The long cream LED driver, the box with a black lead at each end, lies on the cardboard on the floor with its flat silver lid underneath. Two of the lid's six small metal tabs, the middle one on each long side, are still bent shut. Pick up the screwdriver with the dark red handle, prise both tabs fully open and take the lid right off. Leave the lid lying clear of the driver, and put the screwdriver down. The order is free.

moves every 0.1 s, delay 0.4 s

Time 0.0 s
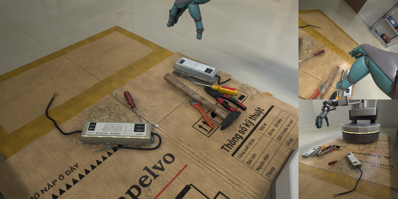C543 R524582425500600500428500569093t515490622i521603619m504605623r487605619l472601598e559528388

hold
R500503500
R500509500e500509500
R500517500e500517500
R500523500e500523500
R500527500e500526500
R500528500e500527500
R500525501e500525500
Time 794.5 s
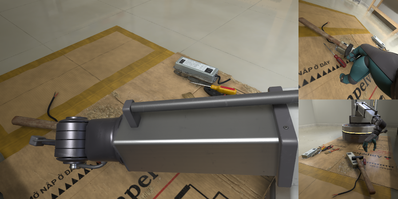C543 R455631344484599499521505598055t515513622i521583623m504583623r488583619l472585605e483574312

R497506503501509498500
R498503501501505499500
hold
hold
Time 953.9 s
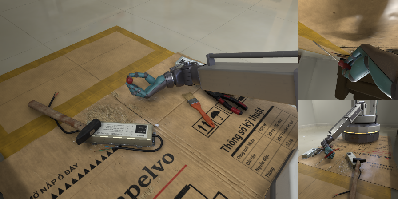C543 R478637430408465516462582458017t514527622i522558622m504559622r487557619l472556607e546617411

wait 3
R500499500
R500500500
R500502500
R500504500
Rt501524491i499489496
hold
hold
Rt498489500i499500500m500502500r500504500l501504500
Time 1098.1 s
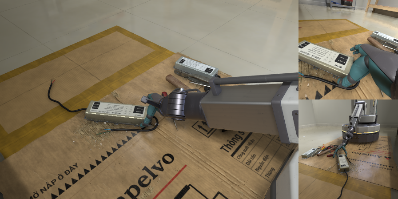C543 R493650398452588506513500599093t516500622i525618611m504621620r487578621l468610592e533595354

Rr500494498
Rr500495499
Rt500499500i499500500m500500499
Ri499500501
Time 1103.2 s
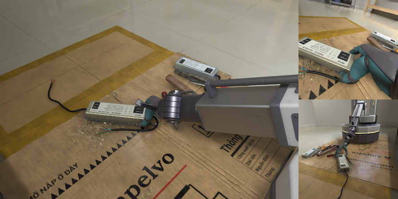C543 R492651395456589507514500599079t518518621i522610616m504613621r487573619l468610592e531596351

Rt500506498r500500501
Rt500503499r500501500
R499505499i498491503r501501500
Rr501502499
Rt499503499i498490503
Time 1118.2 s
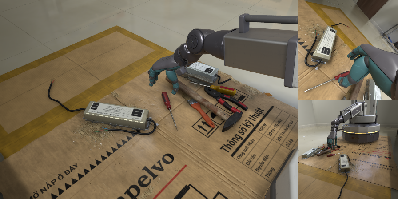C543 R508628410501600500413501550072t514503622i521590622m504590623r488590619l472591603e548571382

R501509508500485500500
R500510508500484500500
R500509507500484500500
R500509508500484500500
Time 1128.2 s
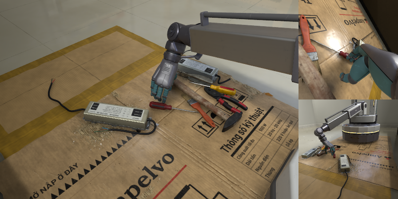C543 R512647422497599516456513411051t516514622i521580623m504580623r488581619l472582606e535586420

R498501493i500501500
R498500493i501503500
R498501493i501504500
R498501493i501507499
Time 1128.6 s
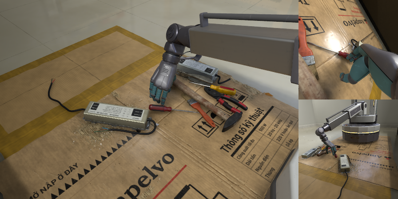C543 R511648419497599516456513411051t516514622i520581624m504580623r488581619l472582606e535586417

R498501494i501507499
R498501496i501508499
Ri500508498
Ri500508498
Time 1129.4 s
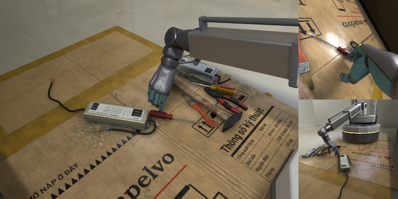C543 R510648414497599516456513411057t516514622i522592622m504580623r488581619l472582606e534586413

hold
R500499500i500497500
R500498500i500496500
hold
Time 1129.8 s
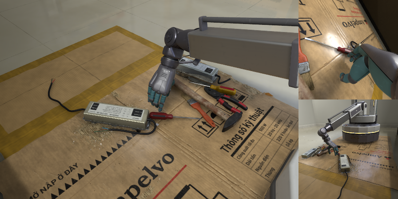C543 R510648414497599516456513411055t516514622i522588623m504580623r488581619l472582606e534586413

hold
hold
hold
hold
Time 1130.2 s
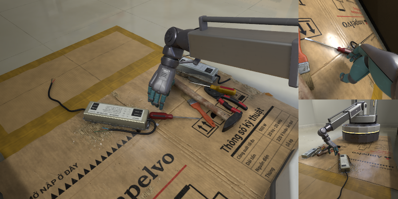C543 R510647414497599516456513411052t516515622i521582623m504580623r488581619l472582606e534586413

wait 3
Rt499498500i500502500m500502500r500502500l500502500
Rt499495500i500505500m500505500r500506500l500505499
Rt499491500m500509500r500509500l500507498
Rt500490500i500508500m500511500r500510500l500509497
Rt500489500i500511499m500511500r500509500l499509496
Rt500489500i500513498m500511500r500508500l499509496
Rt500488500i500512497m500511500r500511500l499508496
Rt500490499i500509497m500509500r500508501l500507496
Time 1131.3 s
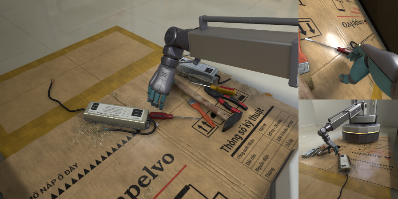C543 R510647414497599516456513411063t515508622i521585623m504587623r488587619l473588605e534586413

Rm500506500
Rl500502499
Rt500499500r500503499
R500498501t500503500i500499501m500498500r500500499l500498501
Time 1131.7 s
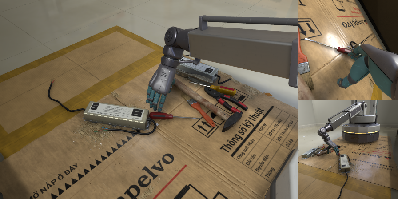C543 R510647414497599516456513411091t515494623i521599620m504601623r487600620l472599600e534586413

R500491500t500507500i500495502m500494500r500496499l500496502
R501486498500499499500t500510500i500492503m500491500r500492500l500494503
R501486493498495499500t500511500i500491503m500489500r500490500l500494503
R501490488496491498500t500511500i500490502m500489500r500489500
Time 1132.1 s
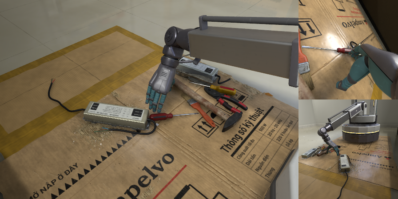C543 R510647414497599516456513411093t515490622i522603619m504605623r487604620l472602598e534585413

R501495483494488498500t500512500i500490502m500489500r500489500l500495502
R501499480492486497500t500510500i500489501m500489500r500489500l500494502
R501501478492484497500t500508500m500489500r500490500l500494502
R501502479493485497500t500506500i500496500m500495500r500496500
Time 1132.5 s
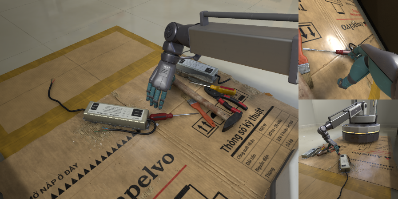C543 R510642413497599515460512409078t515502622i521594622m504594623r487594620l472595602e532581413

R501502484494489498500t500504500i500497500m500496500r500496500l500497501
R501501490496493498500t500503500i500496500l500497501
R500500495498496499500t500498500l500497501
Rt499500500l500496501
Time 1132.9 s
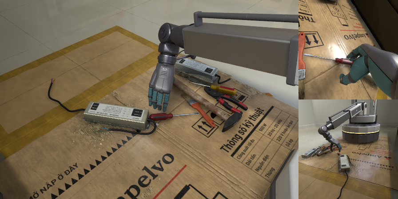C543 R511641404499600504481504402053t515513622i521582623m504581623r487581620l472589604e527583410

Rt500503499i499498500m500498499l500495502
Rt500498500i500499500m500500499l500499501
Rt500501500l500505499
Rt500499500i500501500m500501500l501500500
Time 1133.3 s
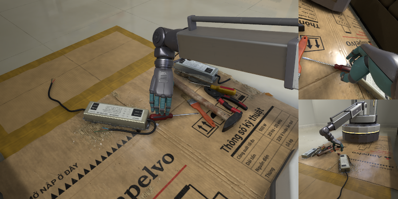C543 R511642400500600500490500400048t515516622i521579623m504578623r487579620l472585605e524584410

Rt500501500l500497501
hold
hold
Rl500499500
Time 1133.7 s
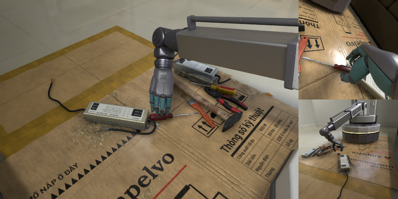C543 R511642400500600500490500401047t515516622i521578623m504578622r488579620l472585605e524584410

hold
hold
hold
Rl500499500
hold
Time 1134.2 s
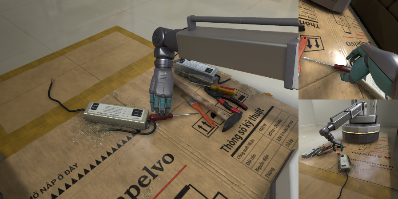C543 R511642400500600500490500401047t515517622i521578623m504578622r487579620l472580607e524584410

hold
Rl500499500
R500502500
R500507501
R500511502
R500513502
R500514502
R501514502
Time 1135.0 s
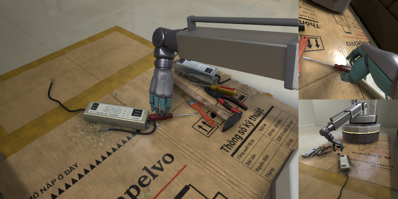C543 R511643400500600500490500401047t515517622i521578623m504578622r487579620l473579607e524585410

R501514502
R500513502
R500511502
R500507502
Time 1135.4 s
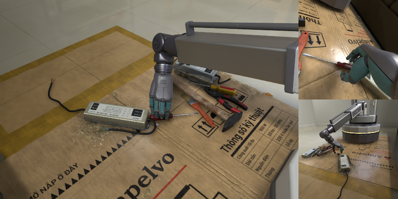C543 R511649401500600500490500401047t515517622i521578623m504578622r487579620l473578607e524590411

hold
hold
hold
hold
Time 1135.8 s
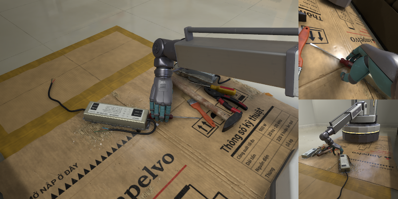C543 R511653402500600499490500401047t515517622i521578623m504578622r487579620l473578607e524594412

Rr500499500l500498501
Rt500503500i500496500m500497500r500496500l500488501
Rt500504500i500495500m500496500r500495500
Rt500504500i500495500m500496500r500494500l500492500
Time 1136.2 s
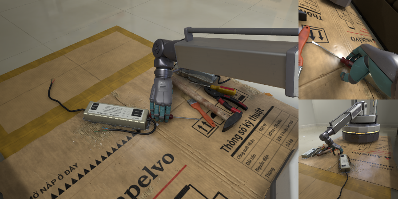C543 R511653402500600500490500401047t515517622i521578623m504578622r487579620l473578607e524594412

Rt500504500i500494500m500496500r500494500l500495500
Rt500504500i500493500m500496500r500494500l500495500
Rt500504500i500493500m500496500r500494500
Rt500504500i500493499m500496500r500494500l500496500
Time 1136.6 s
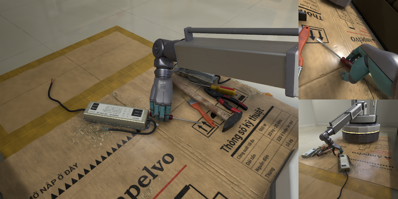C543 R511653402500600500490500401040t515520622i521574623m504575622r488574620l473567608e524594412

Rt500505500i500493499m500496500r500494500l500496500
Rt500505500i500494499m500496500r500494500l500496500
Rt500505500i500497500m500496500r500494500l500496500
Rt499500500i500503501m500496501r500494500l500496500
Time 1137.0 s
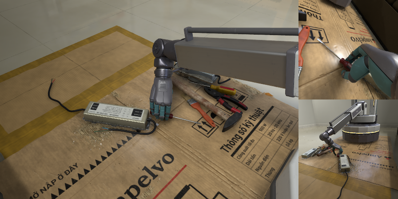C543 R511653402500600500490500401029t515524622i521567623m504570622r488566620l473562608e524594412

Rt500499500m500496501r500494500l500495499
Rm500496500
Rm500494500r500500499
Rm500494500
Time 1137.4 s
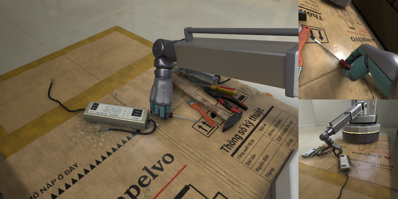C543 R511653402500600500490500401021t515528622i521563623m504565623r487559620l473558608e524594412

Rm500497500l500501500
Rt500513497i500493499m500499499r500499500l500504501
Rt501522493i500488497m500497497
Rt502527490i499485496m500493496r500498499
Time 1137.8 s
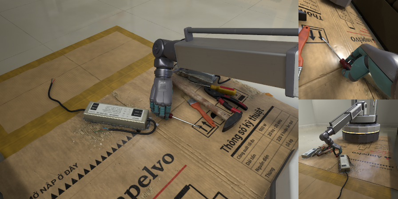C543 R511653402500600500490500401022t515526622i521566623m504560624r487557619l473554607e524594412

Rt503523491m500491496r500497499l500501500
Rt503523491i499485496m501490496
Rm501490496l500499500
Rt502523491
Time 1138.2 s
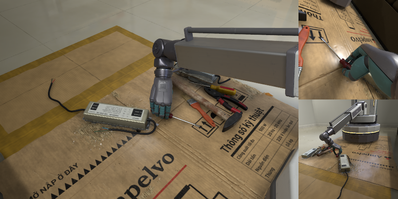C543 R511653402500600500490500401017t515530622i521563623m504561623r487557619l473558608e524594412

hold
hold
hold
hold
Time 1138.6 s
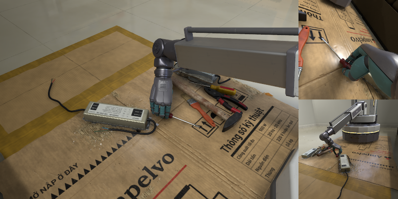C543 R511653402500600500490500401017t516530622i521563623m504560623r487556619l473557608e524594412

hold
hold
hold
hold
hold
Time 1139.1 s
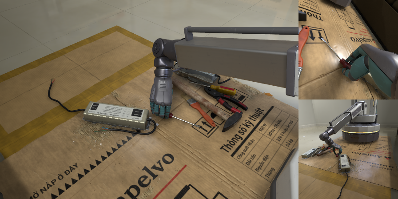C543 R511653402500600500490500401017t516530622i521562623m504560623r487556619l473557607e524595412

hold
hold
hold
R500502500
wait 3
R501498499
R502494499
R503491500
R503488500
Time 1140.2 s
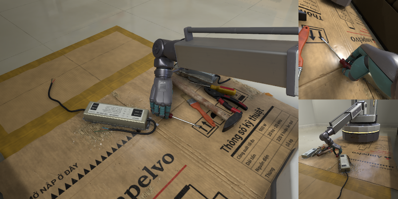C543 R511653402500600499490500401017t516530622i521562623m504560623r487556619l473557607e524595412

R503484500
R503482500
R503482500
R503482500
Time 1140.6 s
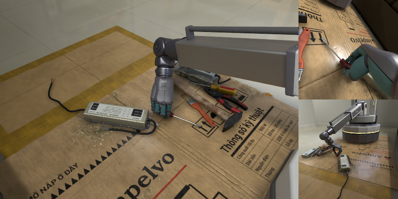C543 R512650402500600500490500401017t516530622i521562623m504560623r487556619l473557607e525591411

R503482500
R503482500
R503483500
R503485500
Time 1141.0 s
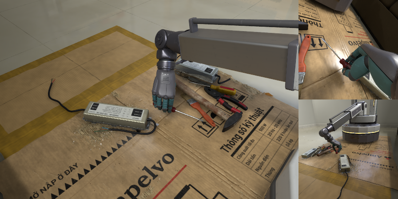C543 R513643401500600500490500401017t516530622i521562623m504560623r487556619l473557607e527585411

R502491500
hold
Rt501524490i500486496
R500500500
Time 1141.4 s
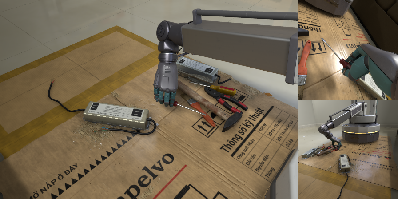C543 R515635401500600500490500401017t516530622i521562623m504560623r487556619l473557607e528578411

hold
hold
R500499500
hold
